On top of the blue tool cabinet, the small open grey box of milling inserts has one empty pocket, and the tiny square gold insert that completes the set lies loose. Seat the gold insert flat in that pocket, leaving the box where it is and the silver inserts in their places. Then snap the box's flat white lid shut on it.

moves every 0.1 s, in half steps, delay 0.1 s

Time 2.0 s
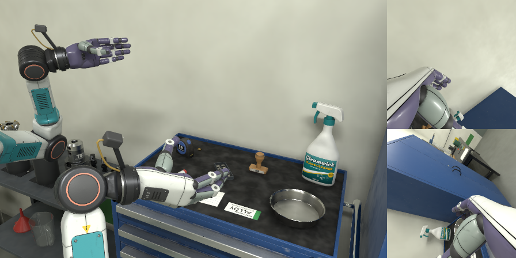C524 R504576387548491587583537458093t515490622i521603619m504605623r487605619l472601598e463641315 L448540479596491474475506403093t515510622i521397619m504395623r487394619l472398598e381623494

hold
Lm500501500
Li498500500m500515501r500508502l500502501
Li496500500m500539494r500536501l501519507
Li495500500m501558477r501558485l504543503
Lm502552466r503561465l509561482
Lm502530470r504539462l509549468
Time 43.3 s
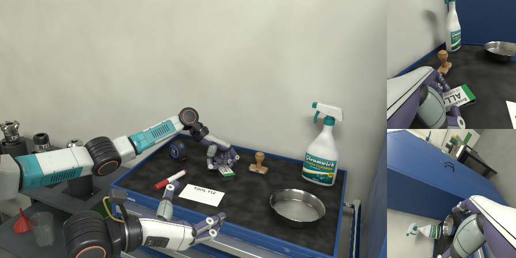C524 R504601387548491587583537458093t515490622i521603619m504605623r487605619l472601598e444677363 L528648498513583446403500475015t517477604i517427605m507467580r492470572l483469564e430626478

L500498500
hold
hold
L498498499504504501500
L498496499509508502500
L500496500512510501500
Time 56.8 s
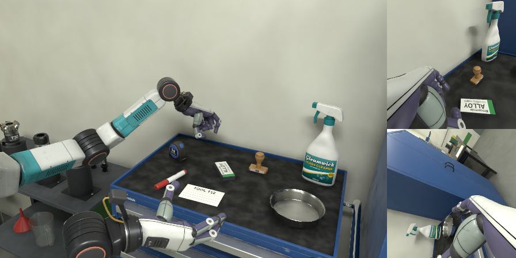C524 R504601387548491587583537458093t515490622i521603619m504605623r487605619l472601598e444677363 L516621510529589465423500436021t517480606i517425605m506464586r492469579l482468570e418624489

hold
hold
hold
hold
hold
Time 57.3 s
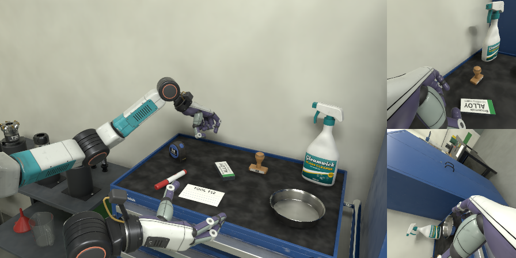C524 R504601387548491587583537458093t515490622i521603619m504605623r487605619l472601598e444677363 L516621510529589465423500436021t517480606i517425605m506464586r492469579l482468570e418624489

hold
hold
hold
hold
hold
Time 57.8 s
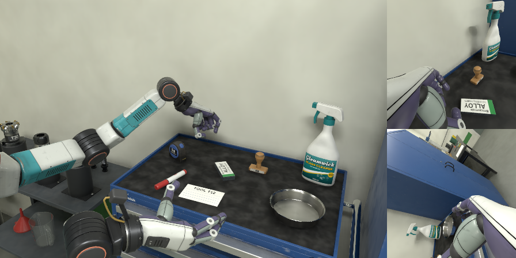C524 R504601387548491587583537458093t515490622i521603619m504605623r487605619l472601598e444677363 L516621510529589465423500436021t517480606i517425605m506464586r492469579l482468570e418624489

hold
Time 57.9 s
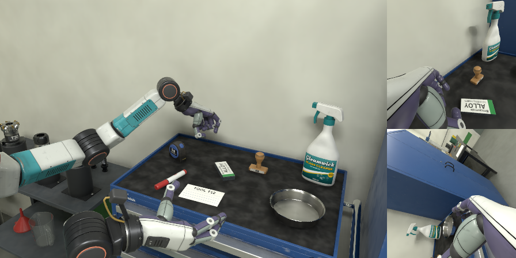C524 R504601387548491587583537458093t515490622i521603619m504605623r487605619l472601598e444677363 L516621510529589465423500436021t517480606i517425605m506464586r492469579l482468570e418624489

hold
hold
hold
hold
hold
hold
hold
hold
hold
hold
hold
hold
hold
hold
hold
hold
R500500500 L500500500
R501500498 L503500500
L501498498
hold
hold
hold
R497498500
hold
hold
hold
hold
hold
hold
hold
hold
hold
hold
hold
hold
hold
hold
hold
hold
hold
hold
hold
hold
hold
hold
hold
R500500500 L500500500
R499500502 L498498503
hold
R500498500
hold
hold
L500500497
hold
hold
hold
L500498500
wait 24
R500500500 L498498499
hold
hold
L500500500
hold
hold
hold
hold
hold
hold
hold
hold
hold
hold
hold
hold
hold
hold
hold
hold
hold
hold
hold
hold
hold
hold
L498498499
hold
R498498499
hold
hold
L498498499
hold
R500500500
hold
hold
hold
hold
hold
hold
hold
hold
hold
hold
hold
hold
hold
hold
hold
hold
hold
hold
hold
hold
hold
hold
L498498499
hold
L502500497
R498498499 L502498497
done
